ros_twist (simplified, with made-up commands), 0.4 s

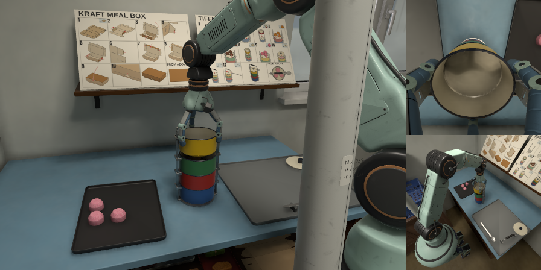R 493 178 220, -3 0 -100, 51 86 -1, 113, tips 0 -66 148, 56 31 147, -56 31 147. Base. Camera -277 431 545, 88 -31 -37, -32 -95 3

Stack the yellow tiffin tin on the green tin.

twist: {linear: {x: 0.001, y: -0.001, z: -0.011}, angular: {x: 0.00, y: -0.02, z: 0.00}}
gripper: {position: 0.098}
thumb: {thumb_x: 0.000, thumb_y: 0.000, thumb_z: 0.000}
index: {index_x: 0.000, index_y: 0.000, index_z: 0.000}
middle: {middle_x: 0.000, middle_y: 0.000, middle_z: 0.000}
cmd_vel: {linear: {x: 0.000, y: 0.000}, angular: {z: 0.000}}
